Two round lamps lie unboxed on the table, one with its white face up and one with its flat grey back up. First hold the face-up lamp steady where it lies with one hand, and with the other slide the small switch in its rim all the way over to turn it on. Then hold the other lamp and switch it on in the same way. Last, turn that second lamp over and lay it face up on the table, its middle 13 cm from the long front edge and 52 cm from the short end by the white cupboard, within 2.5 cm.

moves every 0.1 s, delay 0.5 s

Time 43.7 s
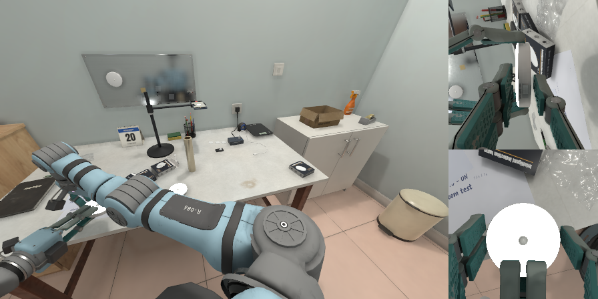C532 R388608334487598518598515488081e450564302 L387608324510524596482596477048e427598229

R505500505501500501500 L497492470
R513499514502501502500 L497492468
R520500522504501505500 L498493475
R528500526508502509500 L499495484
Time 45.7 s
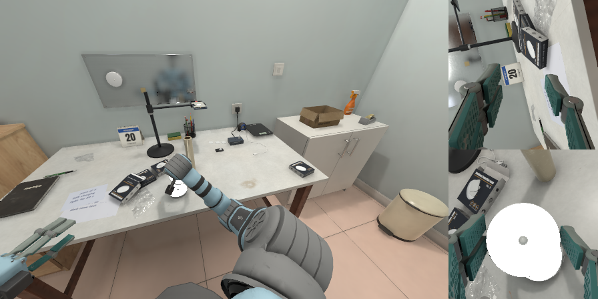C532 R459609376480569570591539488081e515608329 L385604307510524596482596478049e428607219

R538515508478503490500 L500500500
R527517504484502494500
R517521502492501497500
R509520501496501499500
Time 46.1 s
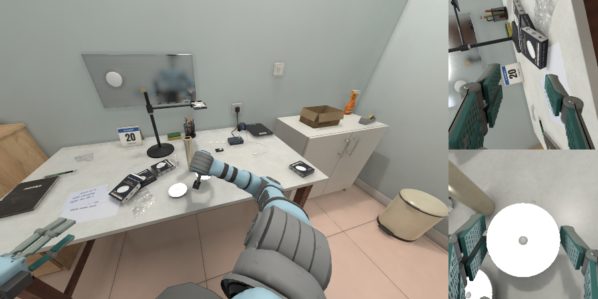C532 R482613384497576564596521480081e541585340 L385604307510524596482596478049e427607219

R503515500
R500509499
hold
R500500499
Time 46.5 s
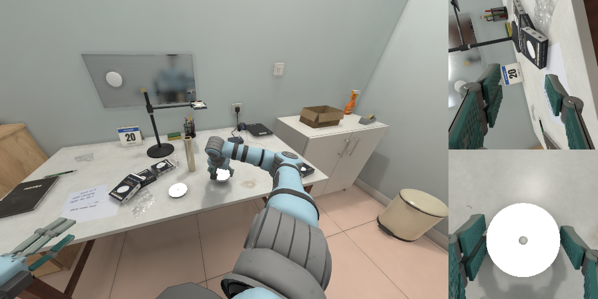C532 R498623388511591540596501473081e547572342 L385604307510524596482596477049e428608220

hold
R500500500500500499534
hold
hold
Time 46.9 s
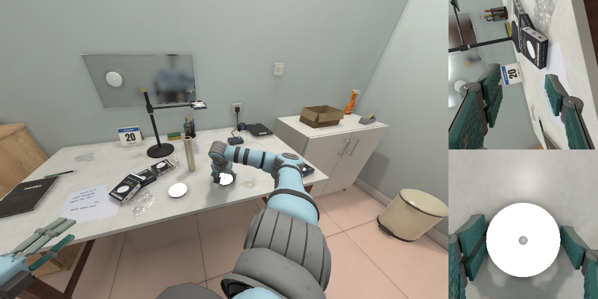C532 R499627388511591539596500472081e547575341 L385604307510524596482596477049e428608220

hold
hold
R500495500
R500489500
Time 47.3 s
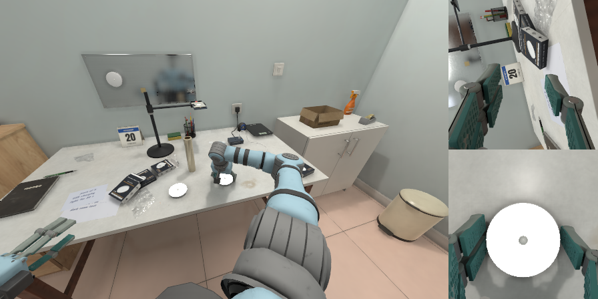C532 R499627388512591539596500472098e547577341 L385604307510524596482596477049e428608220

R500481500
R500474500
R500469500
R500469499
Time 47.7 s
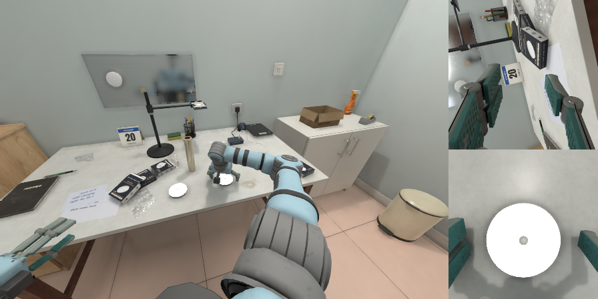C532 R499627388512591539596500472115e547576341 L385604307510524596482596477049e428608220

R501474500e503464502 Le500500501
R501482500e503459500 Le500500500
R500489499500500500500e500473499
hold
